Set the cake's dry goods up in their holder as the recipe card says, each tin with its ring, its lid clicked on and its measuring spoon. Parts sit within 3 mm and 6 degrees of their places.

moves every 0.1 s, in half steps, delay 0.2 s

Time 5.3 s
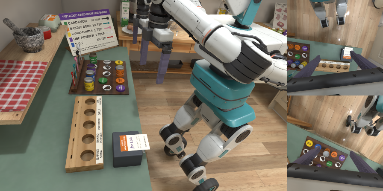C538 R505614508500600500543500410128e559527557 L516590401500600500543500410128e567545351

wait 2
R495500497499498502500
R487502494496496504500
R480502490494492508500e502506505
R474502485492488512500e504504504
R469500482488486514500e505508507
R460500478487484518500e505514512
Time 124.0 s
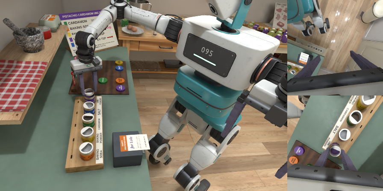C538 R448646434500600500417500444048e474562502 L576590318500600500565500424128e643553305

R500510500
R500510500
R500512500
R500512500
hold
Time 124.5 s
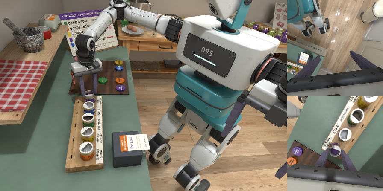C538 R448649434500600500417500445048e474563502 L576590318500600500565500424128e643553305

R501504498
hold
hold
R500502500500500500515
R500500500500500500513
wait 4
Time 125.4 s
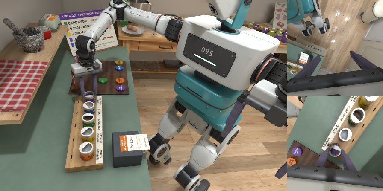C538 R448650434500600500417500445048e474563501 L576590318500600500565500424128e643553305

hold
hold
R502486501
R504472506500500500506
R513464527
R528464552
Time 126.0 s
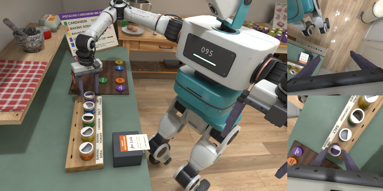C538 R448648434500600500417500444061e474563502 L576590318500600500565500424128e643553305

R539478573
R546496586
R551510590
R550516592
R550518592e587550573
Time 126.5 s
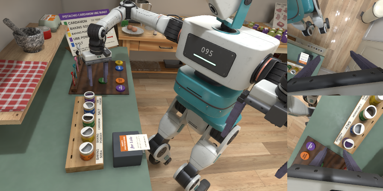C538 R457642452500600499417499445067e484566519 L576590318500600500565500424128e643553305

R548518591
R549522589501498498500
R549524589e606540547
R546528586e606534535
R541534579e600520528
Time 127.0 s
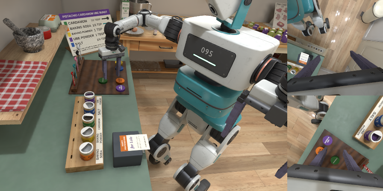C538 R471648477500600499417499444067e510579539 L576590318500600500565500424128e643553305

R534538562e579512517
R524538541e554506509
R513532524e527500504
R504522511e508500502
R500510500
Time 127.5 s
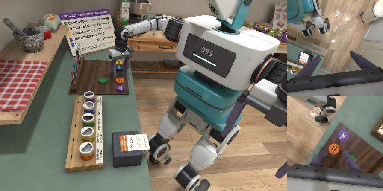C538 R480657494500600499417500444067e534585545 L576590318500600500565500424128e643553305

R498502499
hold
hold
hold
R500510500
R500522500
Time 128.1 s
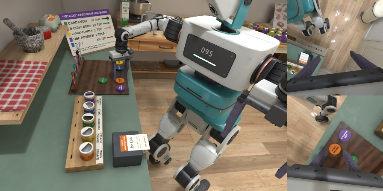C538 R480659494500600500417500444067e535585545 L576590318500600500565500424128e643553305

R500530500
R500532500500500500492
R500526500e500504500
R500516500e503508499
R500506500
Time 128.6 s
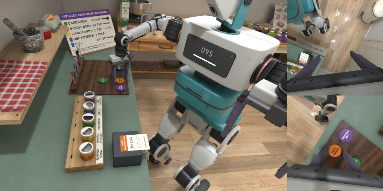C538 R480666494501600500417501444067e534585545 L576590318500600500565500424128e643553305

hold
R500500500500500500460
R500500500500500500460
R500500500500500500490
R502500501500500500490
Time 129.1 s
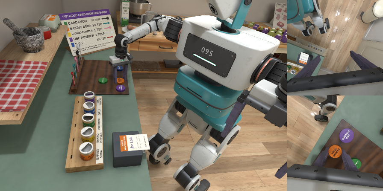C538 R480667494500600500417500444054e534586545 L576590318500600500565500424128e643553305

R502500501500500500490
R500500500
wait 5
R499488497
R499474488
R496466462
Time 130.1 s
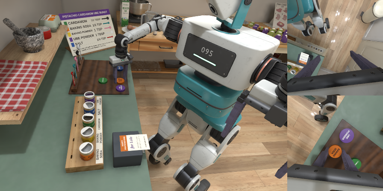C538 R480667495500600500417500444054e534586545 L576590318500600500565500424128e643553305

R490462435e440498490
R488462413e415494482
R488466404500498500500
R487468402e387454461
R488470400
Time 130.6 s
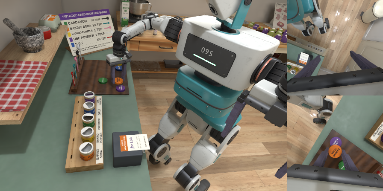C538 R478657479500600500417500444054e522584543 L576590318500600500565500424128e643553305

R488472400
R488472400498498499500
R487472397
R487474397497498501500
R487474397
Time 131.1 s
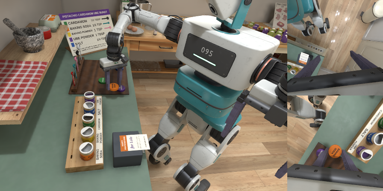C538 R475649451500600501418501443054e491570526 L576590318500600500565500424128e643553305

R488474400
R488476400498498499500
R486476399
R486476399497498501500
R486476399
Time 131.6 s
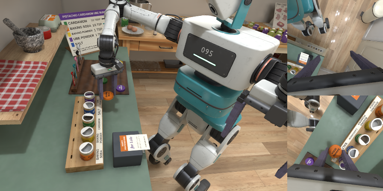C538 R472642423501600501419501442054e473559499 L576590318500600500565500424128e643553305

R486476399
R488476400499498502500
R488478398
R487480397
R484482398497498501500
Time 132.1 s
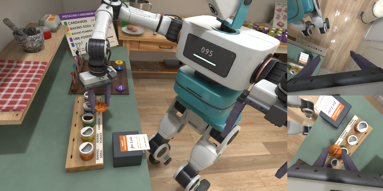C538 R468635394500600500420500441054e469554471 L576590318500600500565500424128e643553305

R484486398
R487492402499498502500
R487498406
R487512419
R490526439
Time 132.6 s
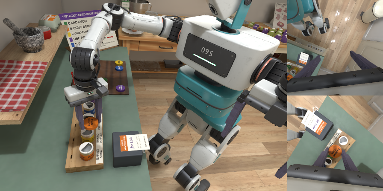C538 R465632366501600500420501439054e473555443 L576590318500600500565500424128e643553305

R493538465
R495542488
R496532500
R497520501
hold
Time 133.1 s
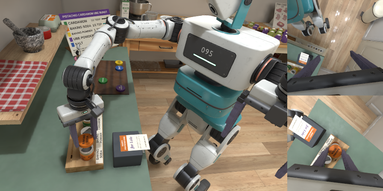C538 R463640355500600500420500439054e480562428 L576590318500600500565500424128e643553305

hold
hold
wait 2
R500514500
R502528501
R502534501
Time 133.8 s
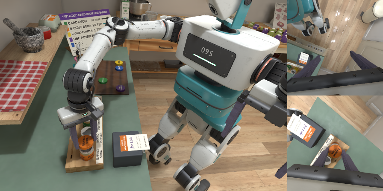C538 R463642355500600500420500439054e480563428 L576590318500600500565500424128e643553305

R500530500
R500526500
R500520500
R498518499
R500516500
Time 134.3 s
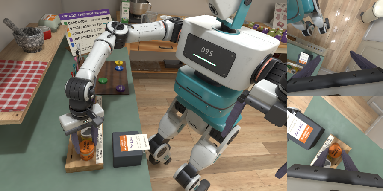C538 R463650355500600500420500439054e480568427 L576590318500600500565500424128e643553305

R500514500
hold
hold
R500508500500500500514
R500502500500500500513
hold
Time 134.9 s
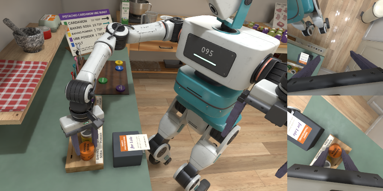C538 R463651355500600500420500439054e480569427 L576590319500600500565500424128e643553305

hold
hold
hold
R499498502
hold
hold
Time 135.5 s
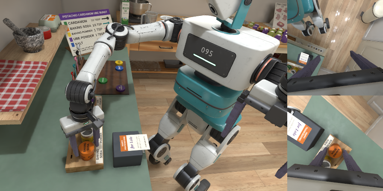C538 R463651355500600500421500439067e480569427 L576590318500600500565500424128e643553305

hold
R500486500
R500472504
R502470528
R504476558e467466566
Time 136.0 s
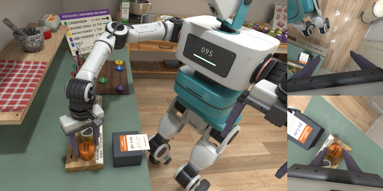C538 R463649355500600500420500439067e480568427 L576590318500600500565500424128e643553305

R504484587e461464588
R504488603501502498500
R505494610
R506498613501502498500
R506498613501502498500
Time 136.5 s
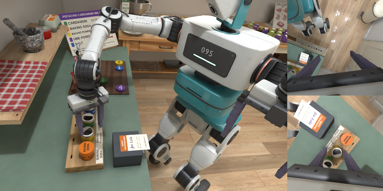C538 R464644376499600499420499440067e472559446 L576590318500600500565500424128e643553305

R504498612
R504500612503504499500
R504502612
R506502613
R505502614501502498500
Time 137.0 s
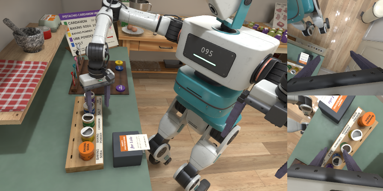C538 R466643406499600499419499442067e468558477 L576590318500600500565500424128e643553305

R504502612501504498500
R504504612
R504504612503502499500
R504504612
R504504612503502499500
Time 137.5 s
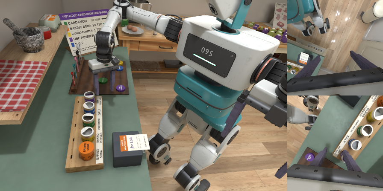C538 R467644437500600498418499443067e478563509 L576590318500600500565500424128e643553305

R505502610503504499500
R505502610e593548573
R504504612e598554563
R504504612503502499500
R504504614503504499500
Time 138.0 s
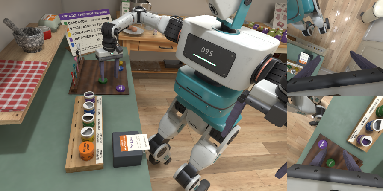C538 R468644468500600498416499445067e501575534 L576590318500600500565500424128e643553305

R504504612
R506506613502502501500e588522522
R504506614502502501500e578518514
R504506612503504499500e567512509
R504508612e558508505
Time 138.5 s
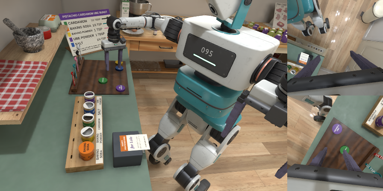C538 R470646499500600498415499447067e528585544 L576590318500600500565500424128e643553305

R504510612e550504503
R505514610502502501500e539498502
R504516609502504501500e533500501
R504520607e522500500
R504526600e513500500
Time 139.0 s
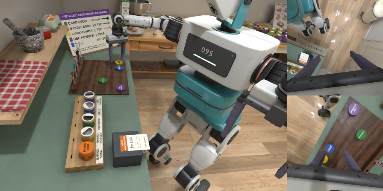C538 R471649529500600498414499449067e543587546 L576590318500600500565500424128e643553305

R504532582e507502499
R504536560e503504499
R500532531e498504499
R499522511e498504499
R499512502e498504499
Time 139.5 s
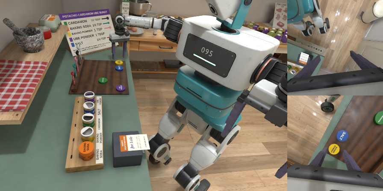C538 R472657552500600499414500450067e547588546 L576590318500600500565500424128e643553305

hold
hold
hold
hold
R500510500
R502520501
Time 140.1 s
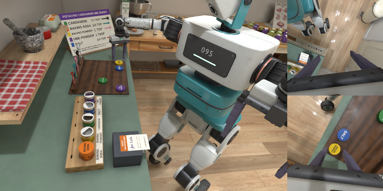C538 R472659552500600499414500450067e547589545 L576590318500600500565500424128e643553305

R502528501
R500532500500500500492
R500526500
R500516500
hold
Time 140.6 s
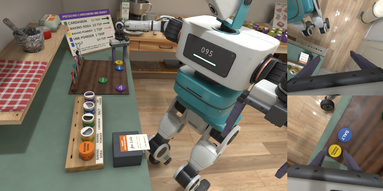C538 R472666552500600499414500450067e547590545 L576590318500600500565500424128e643553305

hold
R500500500500500500460
R500500500500500500460
R500500500500500500490
R500500500500500500490
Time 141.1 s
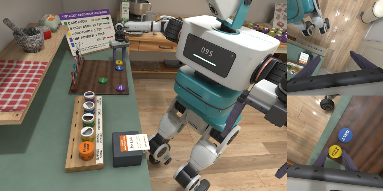C538 R472667552500600499414500450054e547590545 L576590318500600500565500424128e643553305

R500500500500500500490
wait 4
R499486497e501506498
R498474490
R496466462
R496462433
R495464412e493496501
R493468403e482502500
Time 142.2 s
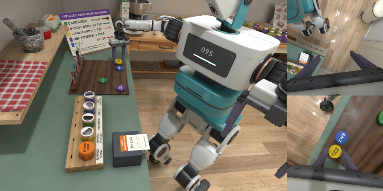C538 R472661546500600500414500450054e547590545 L576590318500600500565500424128e643553305

R491472397e473500500
R491474397e464498500
R491476397498498499500e456498498
R492476395e448498496
R492478395e440492495
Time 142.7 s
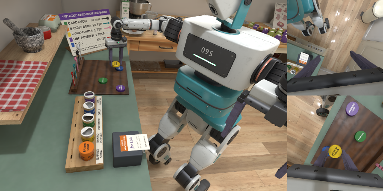C538 R470653519500600500414500450054e542589545 L576590318500600500565500424128e643553305

R493478398e433488491
R493478398498498499500e427488486
R492480395
R490480394
R491480397
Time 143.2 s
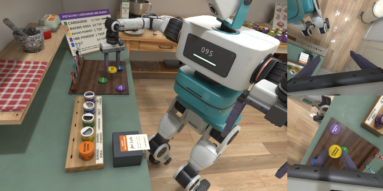C538 R468647491500600500414500448054e524586543 L576590318500600500565500424128e643553305

R491480397497498501500
R492480395
R492480395
R490482394
R490482394498498499500
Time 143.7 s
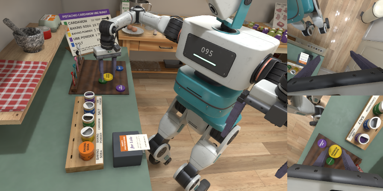C538 R466641462500600500415500448054e498574532 L576590318500600500565500424128e643553305

R491480397e434448413
R491480397e445448410
R489480396
R492482395
R492484395497498501500
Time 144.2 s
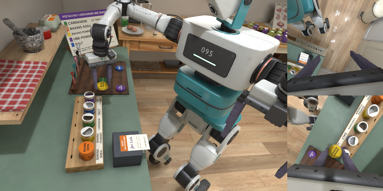C538 R464636433501600500415501447054e478559508 L576590318500600500565500424128e643553305

R492486395
R490486394
R492490395499498502500e491480397
R492494395
R491498397
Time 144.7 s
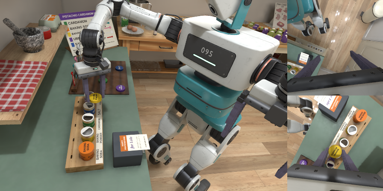C538 R461632404501600500416501446054e470552480 L576590318500600500565500424128e643553305

R490504403
R492514418
R495526435
R496538464
R495542488
